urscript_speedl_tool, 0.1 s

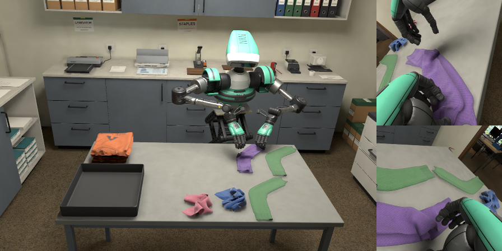R 333 925 1671, 9 99 4, 45 0 -89, 52, tips 15 14 125, 21 80 126, 4 81 126, -13 81 122, -28 83 110. L 487 980 1776, -1 100 0, 65 1 76, 30, tips 15 -24 124, 21 -70 125, 4 -70 125, -13 -70 121, -28 -72 109. Base. Camera 1012, 1 44 90, 100 -3 0

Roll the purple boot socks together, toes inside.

speedl(in_tool([0.000, 0.000, 0.000, 0.00, 0.00, 0.00]), a=5) # right
rq_move(117) # right
set_thumb([0.000, 0.000, 0.000]) # right
set_index([0.000, 0.000, 0.000]) # right
set_middle([0.000, 0.000, 0.000]) # right
set_ring([0.000, 0.000, 0.000]) # right
set_little([0.000, 0.000, 0.000]) # right
speedl(in_tool([0.006, 0.015, 0.006, 0.00, 0.00, 0.00]), a=5) # left
rq_move(152) # left
set_thumb([0.000, 0.014, 0.000]) # left
set_index([0.000, -0.021, 0.000]) # left
set_middle([0.000, -0.028, 0.000]) # left
set_ring([0.000, -0.028, 0.000]) # left
set_little([0.000, -0.028, 0.000]) # left
set_base([0.000, 0.000, 0.00])
